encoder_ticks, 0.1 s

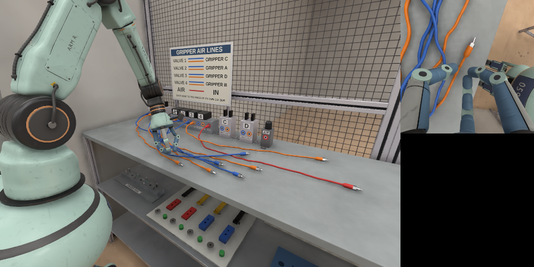R joints -9 19 126 146 -43 47, 337 -35 50, -11 -39 -91, -99 16 5, 15, tips 0 -27 147, 9 5 146, -8 5 146. Torso joints 286. Base. Camera -121 -554 366, 74 58 -34, 61 -79 -2
1941,2270,3486,3705,1556,2580,15,0,-27,147,9,5,146,-8,5,146,286,0,0,2048

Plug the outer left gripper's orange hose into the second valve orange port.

1979,2287,3504,3708,1620,2563,15,0,-27,147,9,5,146,-8,5,147,286,0,0,2048
